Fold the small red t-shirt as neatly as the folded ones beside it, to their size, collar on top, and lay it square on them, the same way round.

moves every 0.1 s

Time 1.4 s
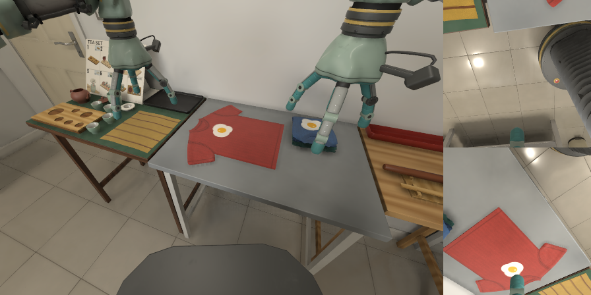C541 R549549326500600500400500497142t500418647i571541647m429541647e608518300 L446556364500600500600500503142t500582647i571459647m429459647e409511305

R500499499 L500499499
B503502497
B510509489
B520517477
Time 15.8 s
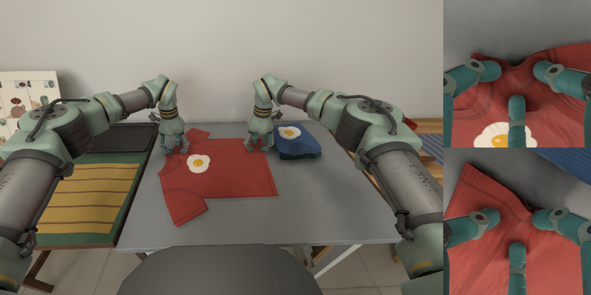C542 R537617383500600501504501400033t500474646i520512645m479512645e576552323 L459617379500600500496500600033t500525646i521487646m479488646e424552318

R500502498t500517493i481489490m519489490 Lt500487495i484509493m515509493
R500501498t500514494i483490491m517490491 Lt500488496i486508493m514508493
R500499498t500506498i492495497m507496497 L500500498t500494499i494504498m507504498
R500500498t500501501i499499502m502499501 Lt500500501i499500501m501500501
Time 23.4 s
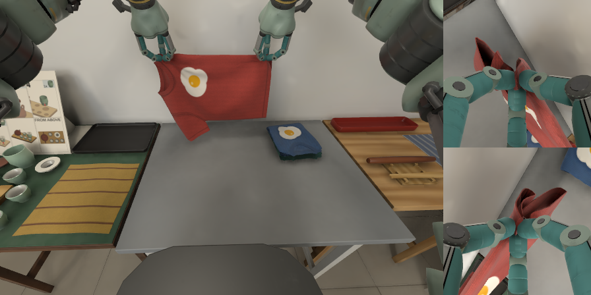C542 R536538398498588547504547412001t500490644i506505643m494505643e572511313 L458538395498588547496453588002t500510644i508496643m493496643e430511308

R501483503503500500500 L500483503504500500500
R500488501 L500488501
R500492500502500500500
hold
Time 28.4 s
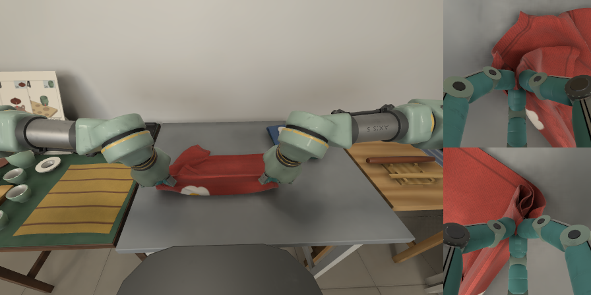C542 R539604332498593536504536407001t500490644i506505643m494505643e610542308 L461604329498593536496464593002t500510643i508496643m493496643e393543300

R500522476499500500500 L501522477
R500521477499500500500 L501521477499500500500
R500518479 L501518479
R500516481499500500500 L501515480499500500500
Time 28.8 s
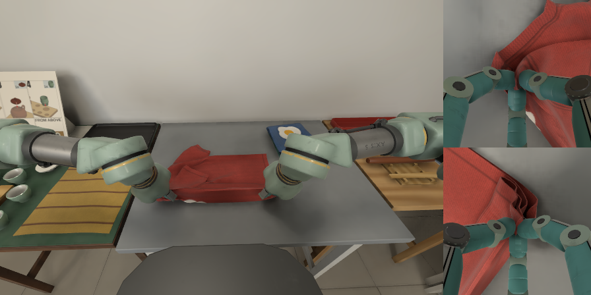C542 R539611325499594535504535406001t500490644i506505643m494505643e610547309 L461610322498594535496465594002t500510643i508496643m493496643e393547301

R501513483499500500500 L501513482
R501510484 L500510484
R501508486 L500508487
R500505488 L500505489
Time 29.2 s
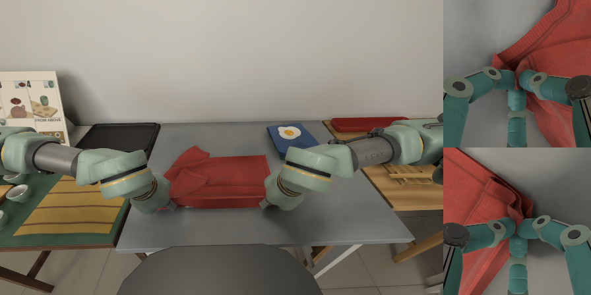C542 R540614321499594534504534406001t500490644i506505643m494505643e609550309 L461614318498594535496465594002t500510643i508496643m493496643e393550301

R500503492 L500503492
L500501495
hold
hold
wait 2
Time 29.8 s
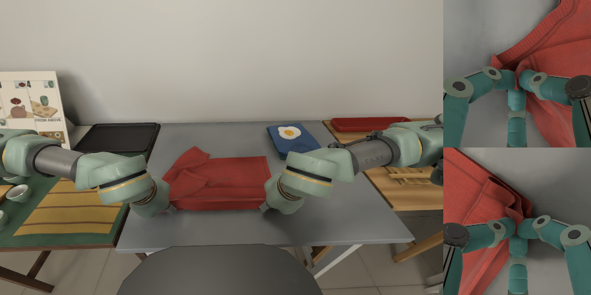C542 R540615319499594534504534406001t500490644i506505643m494505643e609550310 L461615316498594534496466594002t500510643i508496643m493496643e393551302

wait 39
R500499499499500500500t500519488i477486481m522486481 L500499499499500500500t500480488i476514480m523514481
R500499498t500515491i481488486m519488486 Lt500483490i479512484m521512484
Rt500514493i483489488m517489488 L501499498498500499500t500484491i480511486m519511486
R500499498499500500500t500510495i488492492m511492492 Lt500489494i485508491m514508491
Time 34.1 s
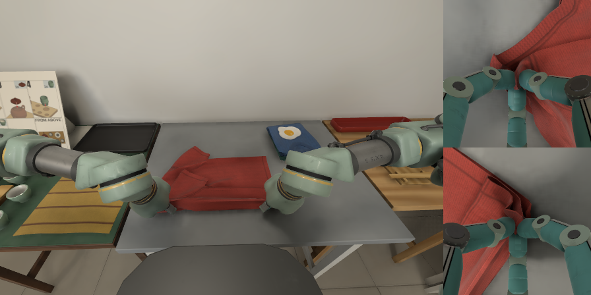C542 R540615319499594533504533406001t500490644i507504643m494505643e609550309 L461615316498594533496467594002t500510644i508496643m493496643e393551302

R500499498498500500500t500499500i500500499m499499500 L500499498498500499500t500500499i498501499m501501499
Rt500492502i509504503m491504503 L500499498498500500500t500508502i507496503m492496503
R500498498498500500500t500491502i510505503m489505503 L500499498t500510502i510494503m490494503
R500498497t500489502i513507503m488507503 L501499497498500500500t500511503i513492503m487492504
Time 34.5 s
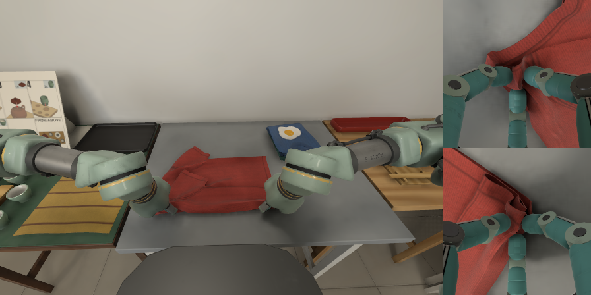C542 R540615319499595531504531405017t500482646i514508646m486508646e609550309 L461615316499595531496469595017t500518646i514492646m486492645e393551301

R500498497499500500500t500495501i507504501m493504501 Lt500506502i507495502m493495502
R500499497499500500500t500495500i506503500m494503500 L501499497498500500500t500505501i505497501m495497501
R500499497498500500500t500497500i503502500m496502500 L500499497498500500500t500503500i503498500m497498500
R500498496497500500500t500495500i504502500m496503500 L500498496498500500500t500504500i504498500m497498500
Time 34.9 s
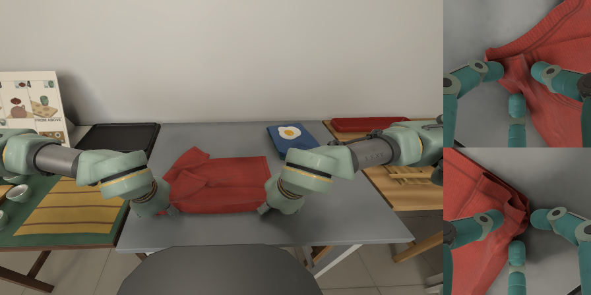C542 R540615318499596530504530405032t500476646i521512646m479512646e609550309 L462615315499596529496471596032t500524647i521488647m479488647e393551301

R500498496497500500500t500496500i503502500m496502500 L500498495497500500500i503498500
R500497495497500500500t500496500i504502500m496502500 L500497494497500500500t500504500i504498500m496498500
R500496494497500500500t500496500i504502500m496502500 L500496493496500500500
R500495493496500500500t500496500i504502500m497502500 L500495493496500500500t500504500i504497500m496498500
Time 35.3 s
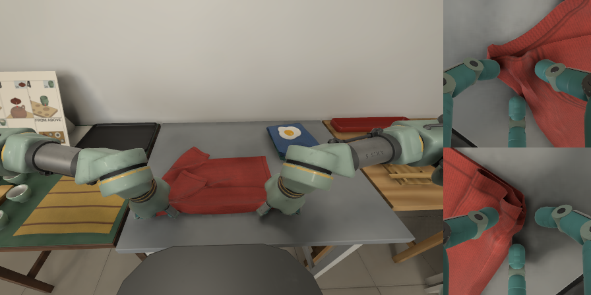C542 R540614317499596526504526404042t500471647i525514646m475514646e609550309 L462614313499597526496474596040t500528647i524486647m475486647e393551301

R500494492496500500500t500496500i504502500m497502500 L500494493496500500500i503498500
R500494493496500500500t500496500i503502500m497502500 L500494494496500500500t500505500i504497500m496498500
R500493494496500500500i503502500m497502500 L500493495496500500500t500503500
R500492496496500500500 L500492496496500499500t500503500m497498500
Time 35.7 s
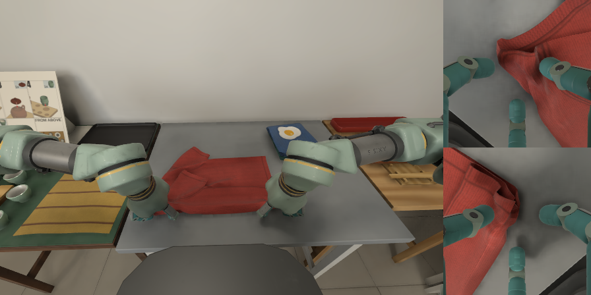C542 R540613315499598522504522403050t500467647i529516646m472516647e610550309 L462613312499598522496478598049t500533647i528483647m472484647e393550301

R500490497495500500500 L501490497495500499500
R500487498495500499500 L501487498495500499500i501500500
R500483498494500499500 L501483498495500500500
R500480499495500499500 L500480498495500500500
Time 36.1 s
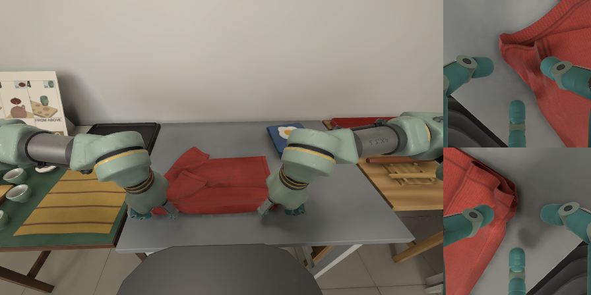C542 R540609314499599517504517401052t500466647i530517646m471517647e610548309 L462609311500599517496483599051t500534647i529483647m470483647e392549301

R500478498494499500500 L500478498494500500500
R500477499494500500500 L500477499494500500500
R500477499494500500500 L500477500494500500500
R500478501494500500500 L500478501494500500500
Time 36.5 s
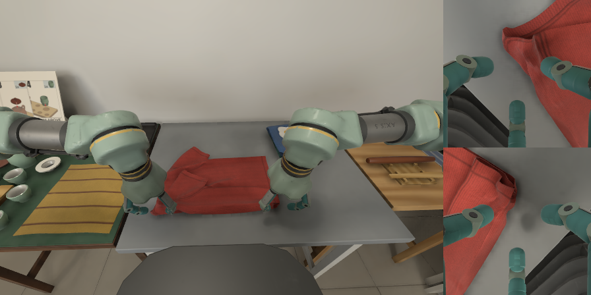C542 R540603314500599510504510401052t500466647i530517646m471517647e610544308 L462603311500599510496490599051t500534647i529483647m470483647e392545300

R500478502495500500500e498485498 L500478502494500500500
R500478504494500500500e498484498 L500478503494500500500
R500477505494500500500 L500477505495500500500
R499477506494500500500 L500477506495500500500
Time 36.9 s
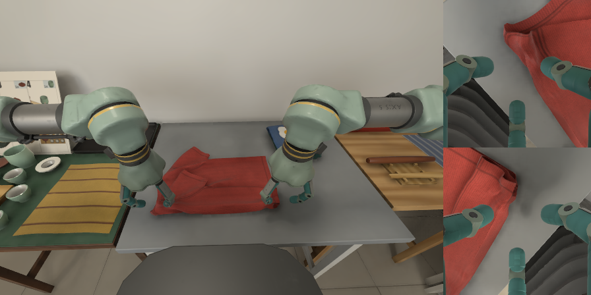C542 R540596315500600504504504400052t500466647i530517646m471517647e610539307 L462596312500600504496496600051t500534647i529483647m470483647e393541300

R499477507495500500500 L500477507495500500500
R499483505496500500500 L500483505
hold
L500495501499500500500
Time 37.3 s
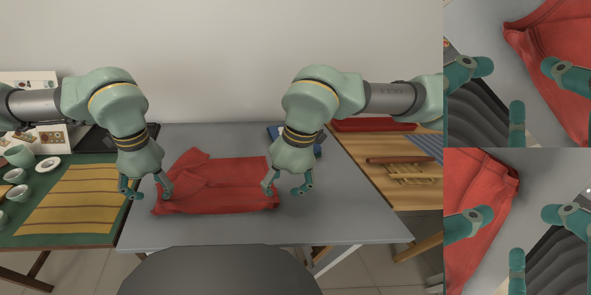C542 R540591317500600500504500400052t500466647i530517646m471517647e609535307 L462591314500600500496500600051t500534647i529483647m470483647e393538300

hold
hold
L500499499
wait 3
R501499500 L500500499
hold
hold
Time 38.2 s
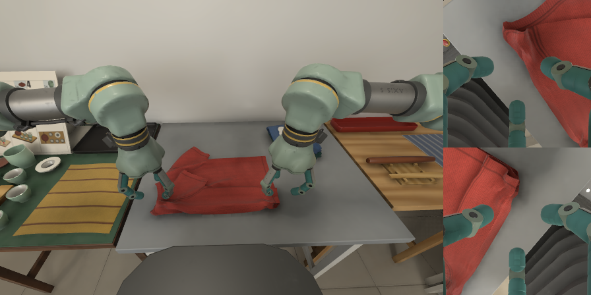C542 R540591317500600500504500400052t500466647i530517646m471517647e609535307 L462591314500600500496500600051t500534647i529483647m470483647e393537300

R500499499
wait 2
R491500517502500500500 L505502509502502500500t500502500i502499500m498499500
R482501535504500500500 L511505520503504499500t500503500i503498500
R474502551505500500500 L516508528504505499500t500504500i504497500m496498500
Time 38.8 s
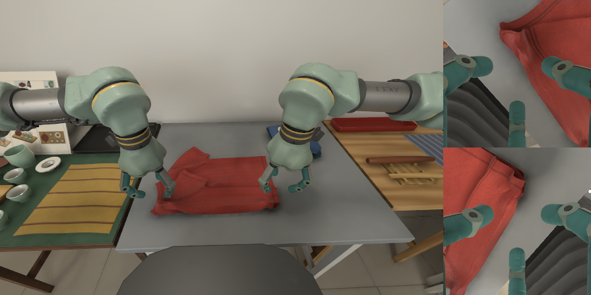C542 R538591321500600501504501400052t500466647i530517646m471517647e607535309 L463592316500600501497499600054t500535647i531483647m469482647e394538301

R471503556505500500500 L517510531505506499500i503498500m498499500
R470503555506500500500 L517510529505506500500t500504500i504498500m496498500
R470503552506500500500 L516510526506506500500
R471504549506500500500 L515510524506506500500t500505500i504498500m495497500
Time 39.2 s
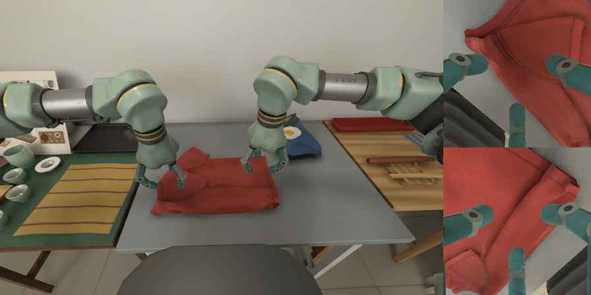C542 R529593338500600506504506400052t500466647i530517646m471517647e596535314 L468595325501600505504494600063t500540647i535480647m466480647e400539304

R471504547506500500500 L515510522506506499500t500503500m497498500
R471505544506500500500 L513511520506506499500t500505500i504497500m496497500
R471505541506500500500 L512510518506507499500i503498500
R468506538506500500500 L510511514505507499500t500505500i505497500m495497500
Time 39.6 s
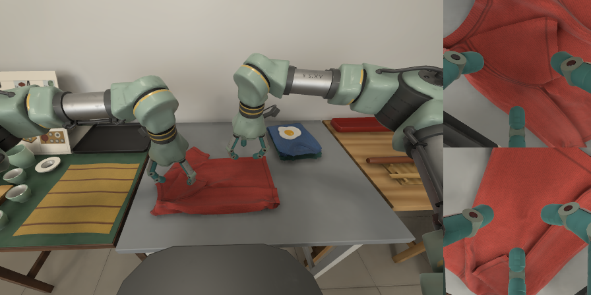C542 R520595352500599511504511401052t500466647i530517646m471517647e585536319 L472599332502599511510488599072t500545647i538478647m462478647e403541307

R464507535505500500500 L509510512505507499500i503498500m497498500
R457508532505500501500 L508511509505506500500t500505500i505497500m495497500
R452509529505500501500 L506510507506506500500i503498500
R447510526505500501500 L504511504505506500500t500504500i504498500m496498500
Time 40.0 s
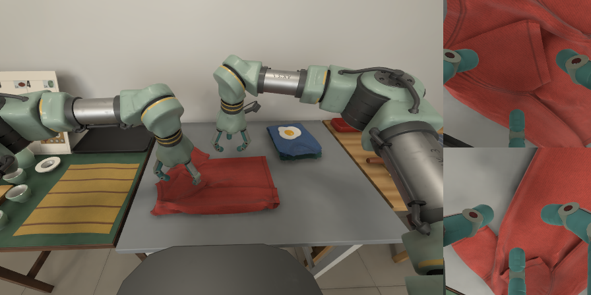C542 R508597363500599516504516401052t500466647i530517646m471517647e571538322 L475603336503599516517483597083t500550647i543475647m457475647e405543308

R444511522504500500500 L503511502505505499500
R443511518504500500500 L501511499
R445512515504500500500 L501512497
R451512512504500500500 L500512494
